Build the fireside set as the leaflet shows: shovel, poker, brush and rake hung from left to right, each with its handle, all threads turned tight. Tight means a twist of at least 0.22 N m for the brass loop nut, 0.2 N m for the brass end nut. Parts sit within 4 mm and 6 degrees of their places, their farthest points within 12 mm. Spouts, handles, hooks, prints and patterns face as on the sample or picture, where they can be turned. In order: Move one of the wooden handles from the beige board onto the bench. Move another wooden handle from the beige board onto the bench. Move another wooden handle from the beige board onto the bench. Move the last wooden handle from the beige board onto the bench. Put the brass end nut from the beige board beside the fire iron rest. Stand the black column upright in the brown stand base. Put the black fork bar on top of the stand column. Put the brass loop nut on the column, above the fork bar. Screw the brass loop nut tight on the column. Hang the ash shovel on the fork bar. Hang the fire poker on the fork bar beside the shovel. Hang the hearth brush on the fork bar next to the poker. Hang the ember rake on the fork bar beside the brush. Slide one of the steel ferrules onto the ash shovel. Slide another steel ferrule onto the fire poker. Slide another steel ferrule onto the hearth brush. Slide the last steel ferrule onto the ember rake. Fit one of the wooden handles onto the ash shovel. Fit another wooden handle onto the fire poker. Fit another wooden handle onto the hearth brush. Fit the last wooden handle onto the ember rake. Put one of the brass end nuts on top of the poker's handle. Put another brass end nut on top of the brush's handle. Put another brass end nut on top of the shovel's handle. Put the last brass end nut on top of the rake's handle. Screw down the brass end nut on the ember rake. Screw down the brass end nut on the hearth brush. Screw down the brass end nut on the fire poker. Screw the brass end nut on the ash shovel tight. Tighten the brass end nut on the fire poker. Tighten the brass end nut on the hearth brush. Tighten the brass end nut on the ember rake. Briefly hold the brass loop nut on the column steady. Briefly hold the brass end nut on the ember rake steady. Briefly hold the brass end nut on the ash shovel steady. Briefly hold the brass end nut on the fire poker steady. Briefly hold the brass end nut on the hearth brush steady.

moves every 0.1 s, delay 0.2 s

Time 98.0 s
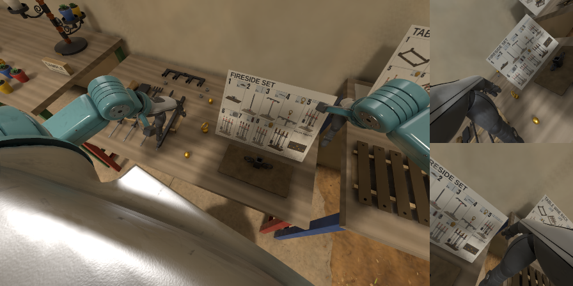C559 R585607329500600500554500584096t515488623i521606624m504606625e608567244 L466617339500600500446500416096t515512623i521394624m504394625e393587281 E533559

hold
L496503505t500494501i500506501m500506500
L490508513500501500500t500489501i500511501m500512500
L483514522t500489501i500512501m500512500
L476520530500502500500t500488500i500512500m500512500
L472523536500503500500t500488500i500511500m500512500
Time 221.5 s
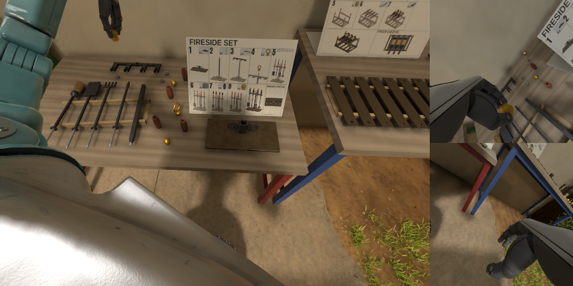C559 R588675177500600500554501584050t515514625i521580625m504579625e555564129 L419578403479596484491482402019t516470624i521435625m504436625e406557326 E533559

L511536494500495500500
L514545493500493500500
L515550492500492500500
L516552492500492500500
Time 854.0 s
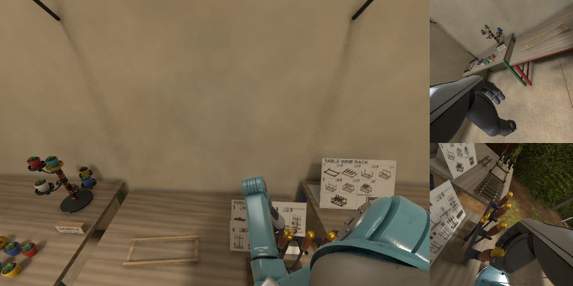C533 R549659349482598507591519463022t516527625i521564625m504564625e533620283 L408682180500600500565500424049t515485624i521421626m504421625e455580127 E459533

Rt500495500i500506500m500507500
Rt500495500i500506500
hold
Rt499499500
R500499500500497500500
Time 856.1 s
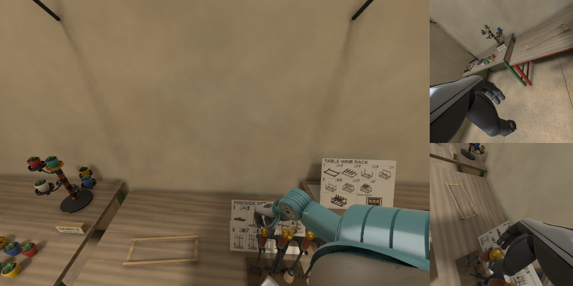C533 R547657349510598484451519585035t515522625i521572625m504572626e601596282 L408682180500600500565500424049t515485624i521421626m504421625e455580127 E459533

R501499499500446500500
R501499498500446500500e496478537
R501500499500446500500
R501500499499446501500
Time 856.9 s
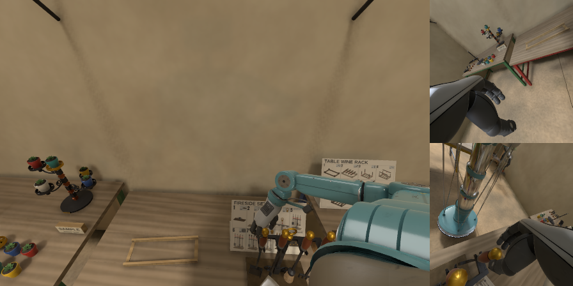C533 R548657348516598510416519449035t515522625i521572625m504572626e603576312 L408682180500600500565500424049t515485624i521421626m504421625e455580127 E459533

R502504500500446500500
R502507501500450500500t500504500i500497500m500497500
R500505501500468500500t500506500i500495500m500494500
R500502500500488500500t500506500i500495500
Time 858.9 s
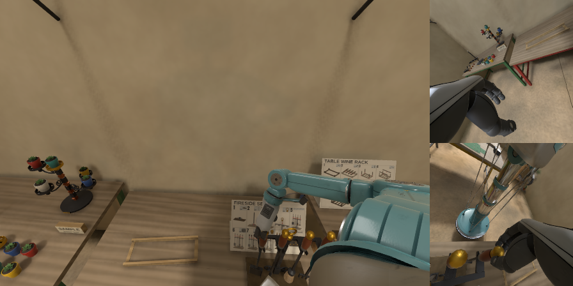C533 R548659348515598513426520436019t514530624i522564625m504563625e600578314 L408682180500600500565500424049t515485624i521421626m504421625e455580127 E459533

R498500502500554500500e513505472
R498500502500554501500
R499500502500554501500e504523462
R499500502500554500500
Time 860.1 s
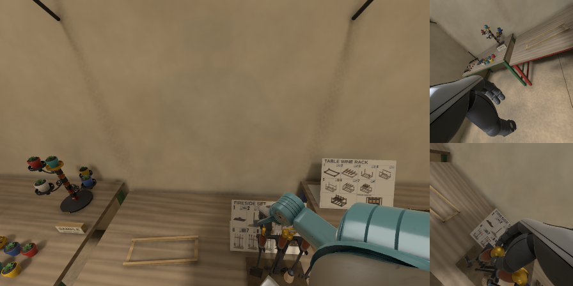C533 R548659349498598481508519598019t514530624i522564625m504563625e590607275 L408682180500600500565500424049t515485624i521421626m504421625e456580127 E459533

R500500499499554500500e454518510
R499500499499554500500e468510520
R500500499499554499500e470507523
R501500499500554499500e453509517
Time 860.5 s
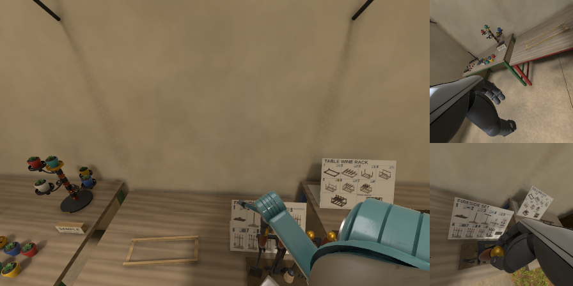C533 R549659349485598488575519563019t515530624i522564625m504563625e569618274 L408682180500600500565500424049t515485624i521421626m504421625e456580127 E459533

R500499500500555500500e422508511
R498500498500551500500e411501512
R496501496498531500500e440496509
R497501498499511500500
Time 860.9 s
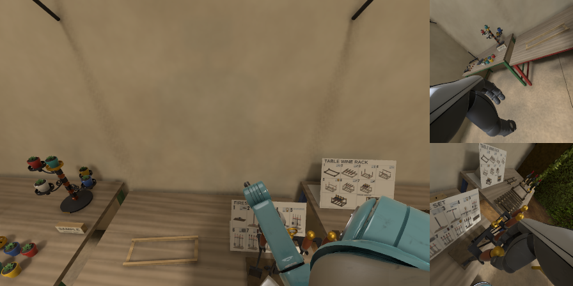C533 R549659350481598503598519490019t515530624i522564625m504563625e548621281 L407682180500600500565500424049t515485624i521421626m504421625e455580127 E459533

R499500500
R500500500500500500500
hold
Rt502510497i499494498m501497498
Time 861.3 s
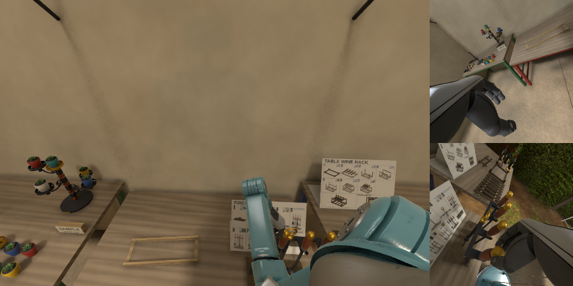C533 R549659349482598508591519463019t515530624i522564625m504563625e534620283 L408682180500600500565500424049t515485624i521421626m504421625e456580127 E459533

Rt501503499i500498499m500499499
Rt500499500i500501500m500501500
Rt500499500i500501500
Rt500498500i500502500m500502500
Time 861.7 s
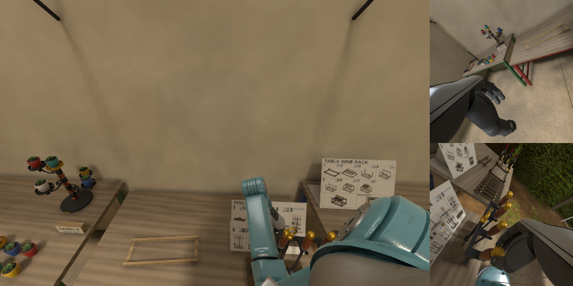C533 R549659349482598507591519463020t515529624i522565625m504563625e534620283 L408682180500600500565500424049t515485624i521421626m504421625e456580127 E459533

Rt500498500i500502500m500502500
Rt500495500i500506500m500507500
Rt500495500m500507500
Ri499503500m500505500
hold
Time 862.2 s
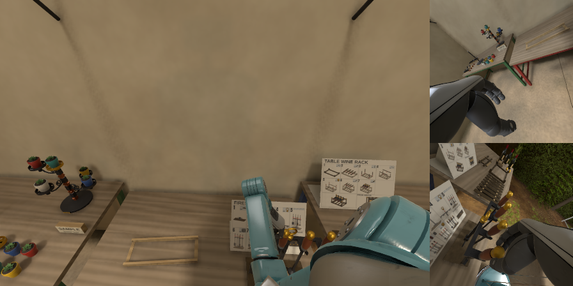C533 R549659349482598507591519463030t514525624i522570625m504569625e534620283 L408682180500600500565500424049t515485624i521421626m504421625e456580127 E459533

R500499501500496500500t501499500
R500495502500478500500e531504493
R500493502500459500500e552505486
R500496500500448500500e554502481
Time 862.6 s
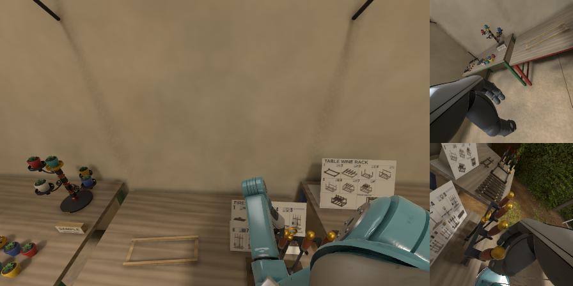C533 R549659349482598506593519468035t515522624i521571625m504572625e534620283 L408682180500600500565500424049t515485624i521421626m504421625e456580127 E459533

R499498501500445500500e550498481
R497499502500445500500e560491487
R497500501500446501500
R498501500499446501500
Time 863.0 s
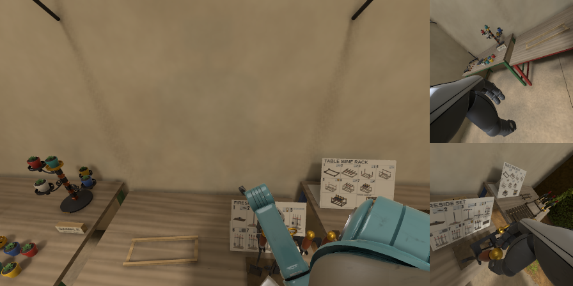C533 R548657350483598492590518540035t515522624i521571625m504572625e555621276 L408682180500600500565500424049t515485624i521421626m504421625e455580127 E459533

R498500500500446501500
R497500500500446501500
R497500500500446501500
R498499500500446501500
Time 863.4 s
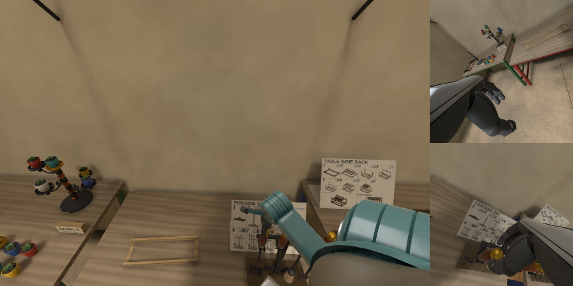C533 R548657349494598482535519592035t515522624i521571625m504572625e578614273 L408682180500600500565500424049t515485624i521421626m504421625e455580127 E459533

R498499499500446501500
R499500499500446501500
R499500499500446501500
R499499499500446501500
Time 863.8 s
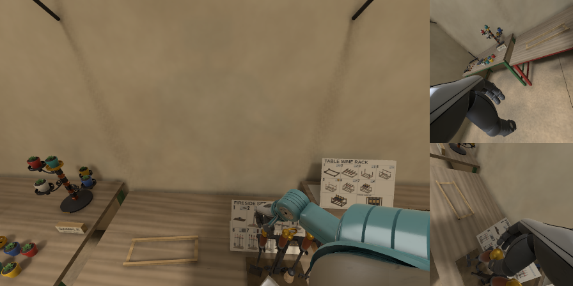C533 R547657349509598482460520589035t515522624i521571625m504572625e597601279 L408682180500600500565500424049t515485624i521421626m504421625e455580127 E459533

R500499499500446501500
R501500499500446501500e504467541
R501500499500446501500
R501499499500446500500
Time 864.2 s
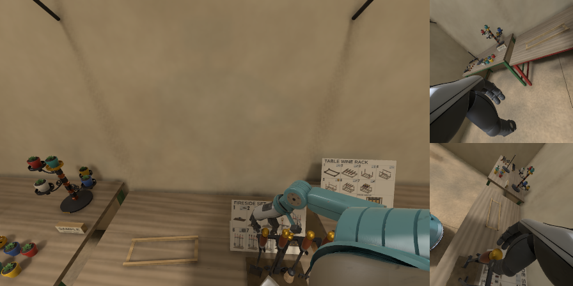C533 R548657348519598494408520534035t515522624i521571625m504572625e608582295 L408682180500600500565500424049t515485624i521421626m504421625e455580127 E459533

R501499499500446500500
R501499499500446500500
R502500499500446500500
R502500499500446500500
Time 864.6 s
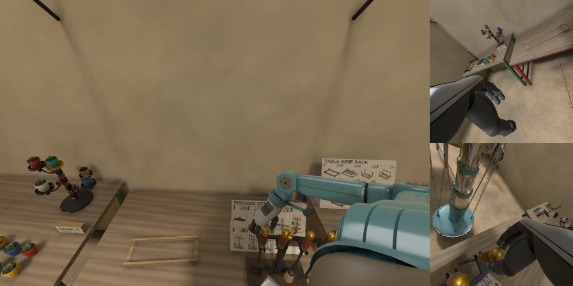C533 R548657348518598508411519458035t515522624i521571625m504572625e605575310 L408682180500600500565500424049t515485624i521421626m504421625e456580127 E459533

R503500500500446500500
R502504500499446500500
R502507501499449500500t500503500i500498500m500497500
R501505501500468500500t500505500i500496500m500495500
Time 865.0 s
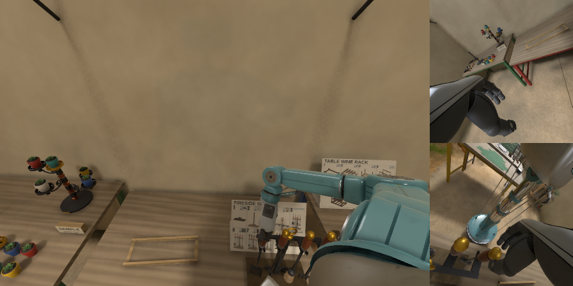C533 R549658348506598518467519407035t515522624i521571625m504572625e597577318 L408682180500600500565500424049t515485624i521421626m504421625e456580127 E459533

R500502500500488500500m500495500
R500500499t500504500i500496500m500495500
R500500500t500504500i500496500m500495500
Rt500499500i500496500m500495500
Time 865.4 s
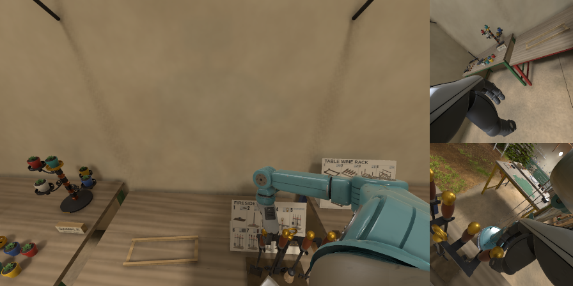C533 R549659348499598518505519402026t515526624i521568625m504567625e592581321 L408682180500600500565500424049t515485624i521421626m504421625e456580127 E459533

Ri500496500m500495500
Ri500501500m500494500
Rt500502500i501500500m500499500
Rt500508499i500497499m500499499
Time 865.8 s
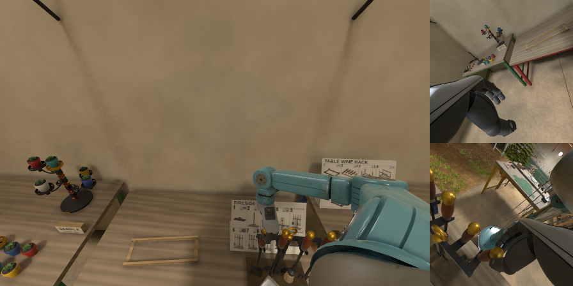C533 R549659348499598518505519402022t515525624i521564625m504562626e592581321 L408682180500600500565500424049t515485624i521421626m504421625e456580127 E459533

Rt500512497i500494498m501499498
Rt500508498i499495499
R500500500500504500500t500508498m500496498
R499500500501522500500i500494499
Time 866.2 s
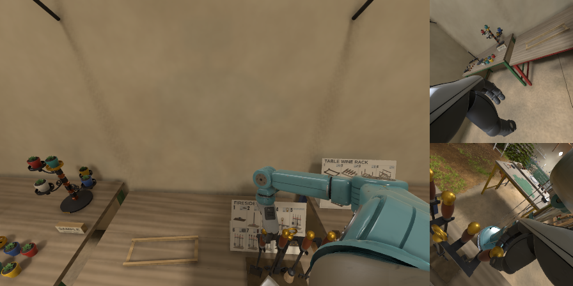C533 R549659348499598519505519402020t515528624i521564625m504562625e592581321 L408682180500600500565500424049t515485624i521421626m504421625e456580127 E459533

R498500499501542500500
R498500499500552500500t501508498e516494487
R498500500500554500500
R497500501500554500500t502510498i499494498
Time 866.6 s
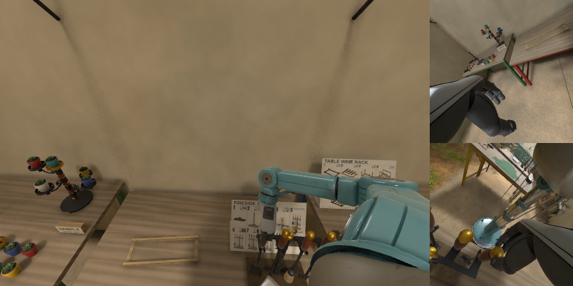C533 R548659348507598518465520408019t514528624i522563625m504561625e595580319 L408682180500600500565500424049t515485624i521421626m504421625e456580127 E459533

R497500501500554501500t503512497m501496499
R498500501500554501500i499493498e517496478
R499500501500554500500
R499500501500554500500e513504473
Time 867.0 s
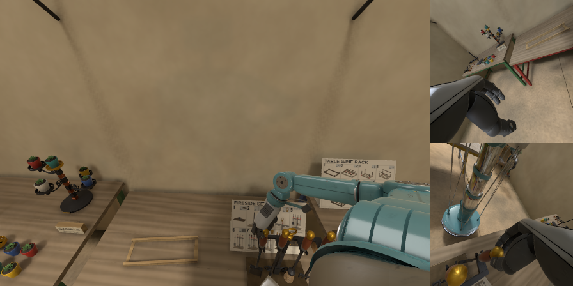C533 R548660348518598508410519460019t515528624i521563625m504561625e602576312 L408682180500600500565500424049t515485624i521421626m504421625e455580127 E459533

R498500502500554500500
R499500502500554501500e504523463
R499500502500554500500
R500500502500554500500e485544455
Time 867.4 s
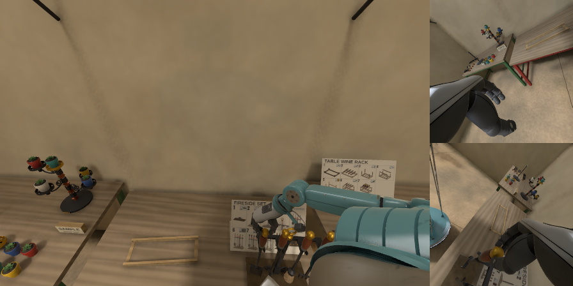C533 R548660348518598493409520536019t515528624i521563625m504561625e608578301 L408682180500600500565500424049t515485624i521421626m504421625e455580127 E459533

R499500502501554500500
R500500502500554499500
R500500502500554499500
R500500502500555499500
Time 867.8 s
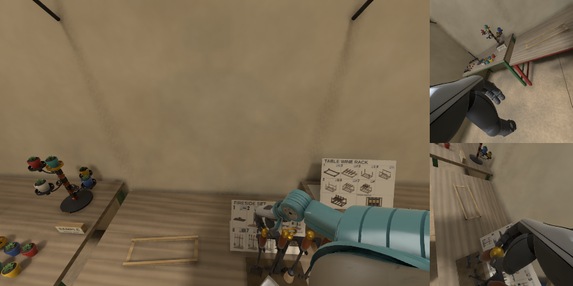C533 R548660349507598483461519590019t515528624i521563625m504561625e603594283 L408682180500600500565500424049t515485624i521421626m504421625e455580127 E459533

R500500501500555500500
R500500500500554500500
R500500500500554499500
R500500499499554499500e454519511
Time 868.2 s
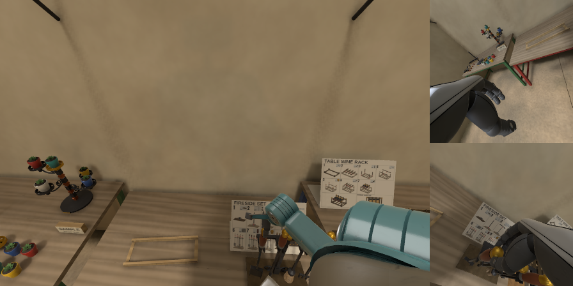C533 R548660349492598483537519591019t515528624i521563625m504561625e585611274 L408682180500600500565500424049t515485624i521421626m504421625e455580127 E459533

R499500499499554500500e461513518
R499500499499554500500
R499500498499554500500
R499499499499555500500e432505516
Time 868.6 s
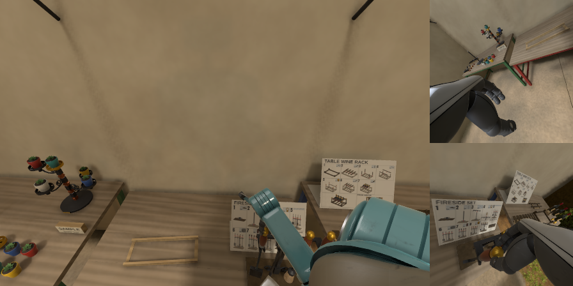C533 R549660350482598493590519538019t515528624i521563625m504561625e566619276 L408682180500600500565500424049t515485624i521421626m504421625e456580127 E459533

R498499498499551499500e420499516
R496500497499532499500t503511497i499494498m500497499
Rt503513497i499493498e477497505
R498500500t503511497i500494498
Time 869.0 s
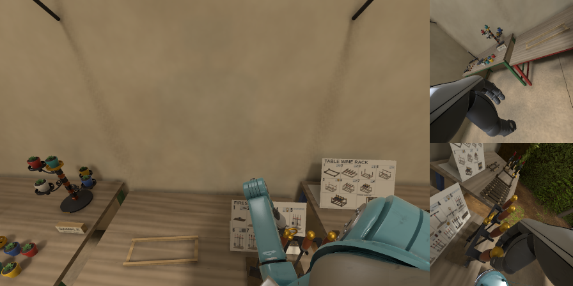C533 R550659349482598507592519467019t515528624i521563625m504561625e540621282 L408682180500600500565500424049t515485624i521421626m504421625e456580127 E459533

Rt502508498i500495498m500498499
hold
hold
R498500501
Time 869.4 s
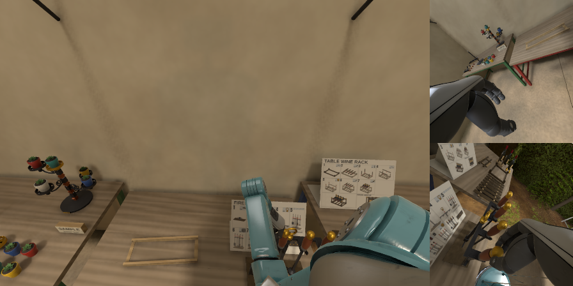C533 R549660349483598507591519463019t516528624i522564625m504561625e534620283 L408682180500600500565500424049t515485624i521421626m504421625e455580127 E459533

R498500501
hold
hold
Rt501504499i500497499m500499499
Rt500499500i500499500m500499500
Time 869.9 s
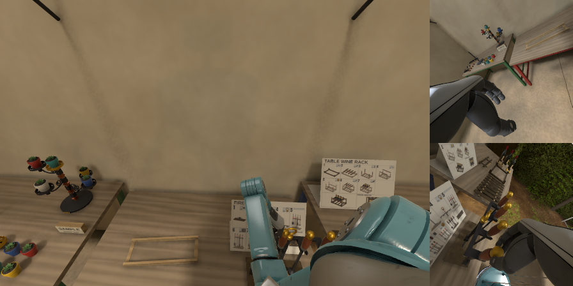C533 R548660349483598507591519463019t516528624i521564625m504561625e534620283 L408682180500600500565500424049t515485624i521421626m504421625e455580127 E459533

Ri500501500m500501500
Rt500498500i500502500m500502500
Rt500498500i500502500m500503500
Rt500497500i500502500m500503500
Rt500496500i500506500m500509500
Rm500507500
Ri499503500
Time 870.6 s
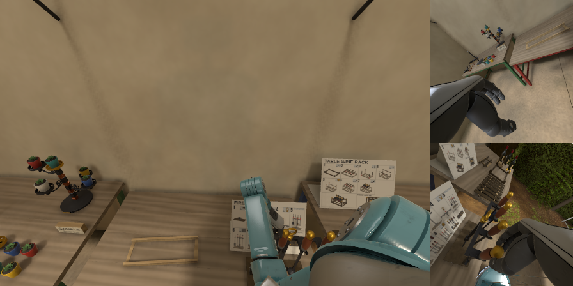C533 R548660349483598507591519463027t516525624i522568625m504566625e534620283 L408682180500600500565500424049t515485624i521421626m504421625e456580127 E459533

hold
R500497501500489500500e516502496
R500494502500468500500e543505490
R500494502500452500500t499499500e554503484
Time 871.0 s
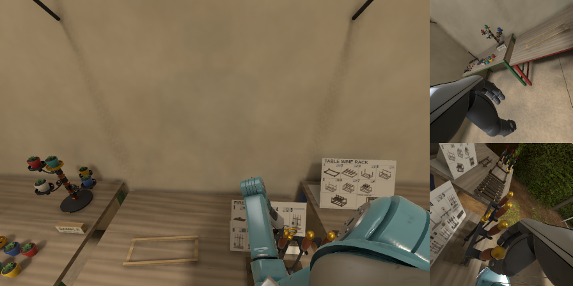C533 R548659349482598507592519465035t516522624i521572625m504572625e534620283 L408682180500600500565500424049t515485624i521421626m504421625e456580127 E459533

R500497501499446501500e551500482
R499499502500445501500e554494485
R497500502500446501500e561488489
R497500501500446501500
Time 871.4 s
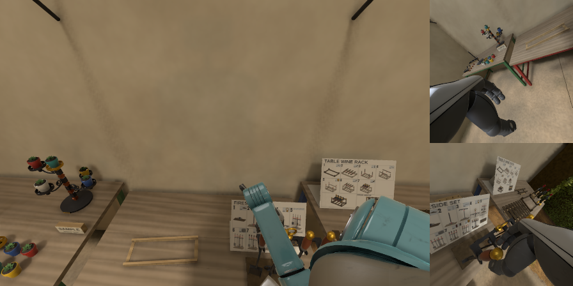C533 R548658350482598494593519530035t515522624i521572625m504572625e552621278 L408682180500600500565500424049t515485624i521421626m504421625e455580127 E459533

R498500500500446501500
R498499500500446501500
R498499500500446501500
R498499500500446501500
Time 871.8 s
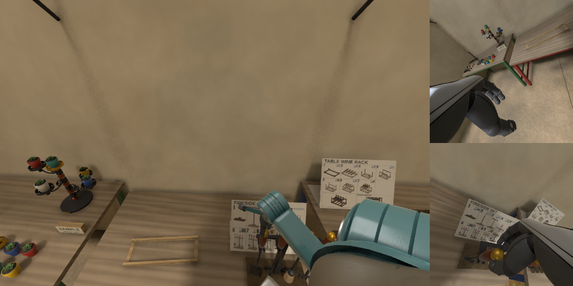C533 R547658349492598482544519588035t515521624i521572625m504572625e576615274 L408682180500600500565500424049t515485624i521421626m504421625e455580127 E459533

R498500500501446501500
R499500500501446501500
R499499499500446501500
R499499499500446501500
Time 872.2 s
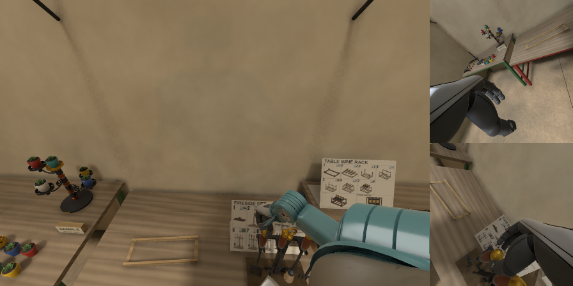C533 R547658349507598482468519593035t515521624i521572625m504572625e596602278 L408682180500600500565500424049t515485624i521421626m504421625e455580127 E459533

R500499500500446501500e517458543
R500499500500446501500
R501499500500447501500
R501499499500447500500e492484534
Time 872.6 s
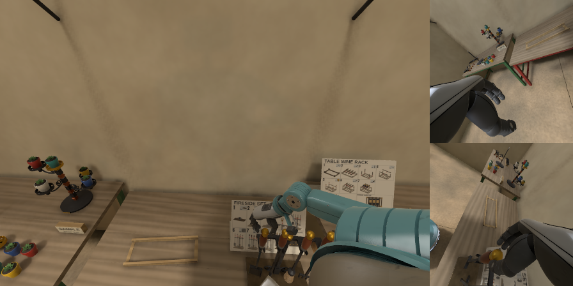C533 R547658348518598492411520542035t515521624i521572625m504572625e607584293 L408682180500600500565500424049t515485624i521421626m504421625e455580127 E459533

R501499499500446500500
R501499499500446501500
R502500500500446501500
R502500500500446500500
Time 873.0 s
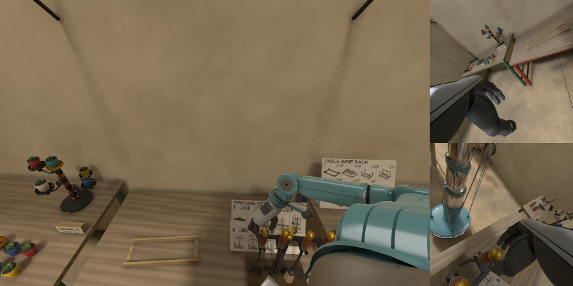C533 R547657348518598507408519467035t515521624i521572625m504572625e605576309 L408682180500600500565500424049t515485624i521421626m504421625e456580127 E459533

R502500500500446500500
R503502500500446500500
R503506500500446500500
R501506500500458500500t500505500i500496500m500495500
